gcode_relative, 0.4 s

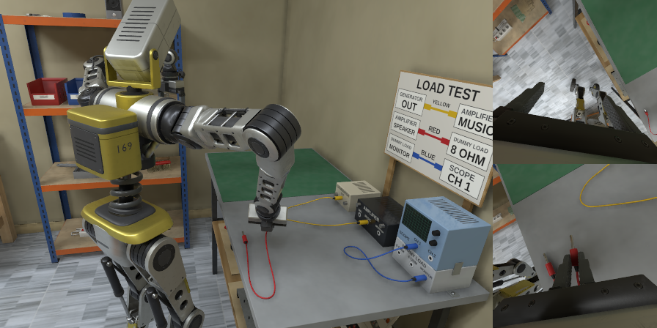R 230 -350 66, 54 30 -79, 49 -87 0, 14. L 393 248 322, 0 0 -100, 0 -100 0, 110. Base. Camera -534 -801 630, 76 54 -37, 59 -81 3

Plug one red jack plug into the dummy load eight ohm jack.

T1 G91 G1 X30.8 Y-85.1 Z14.9 A-0.1 B0.4 C-21.6 S0.0
